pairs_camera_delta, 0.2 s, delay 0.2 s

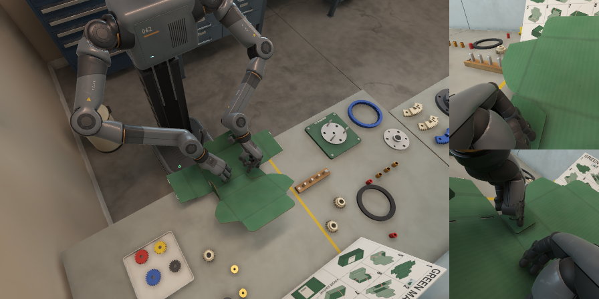R -23 89 1101, 6 39 92, 87 44 -25, 58, tips 17 10 124, 27 85 125, 6 84 125, -16 86 121. L 105 87 1093, -21 83 51, -95 -29 9, 0, tips 23 -44 81, 23 -47 124, 6 -44 75, -13 -40 67. Base. Camera 1892, 2 -47 -88

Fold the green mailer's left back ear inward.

R: position x=-7 y=+6 z=+15 rotation rx=+1.2 ry=-0.8 rz=+1.0 grip=+3 thumb thumb_x=+0 thumb_y=-5 thumb_z=+0 index index_x=+0 index_y=+0 index_z=+0 middle middle_x=+0 middle_y=-5 middle_z=+1 ring ring_x=+0 ring_y=-1 ring_z=+0 | L: position x=+1 y=-10 z=-20 rotation rx=+0.1 ry=+0.0 rz=+0.0 thumb thumb_x=+0 thumb_y=+0 thumb_z=+0 index index_x=+0 index_y=-1 index_z=+0 middle middle_x=+0 middle_y=+0 middle_z=+1 ring ring_x=+0 ring_y=+0 ring_z=+1 | base forward=+0 left=+0 turn_left=+0.0
